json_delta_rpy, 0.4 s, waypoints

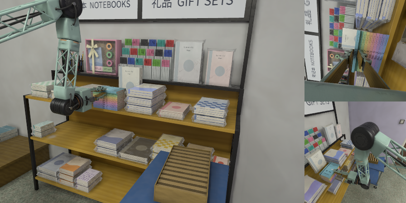R 669 601 294, 64 76 3, 2 3 -100, 21. Base. Camera 542 -752 590, 31 91 -26, 95 -31 4

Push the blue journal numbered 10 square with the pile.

{"arm": {"position": {"x": -5.8, "y": -6.8, "z": -1.0}, "rotation": {"roll": 0.1, "pitch": 0.0, "yaw": 0.0}}}
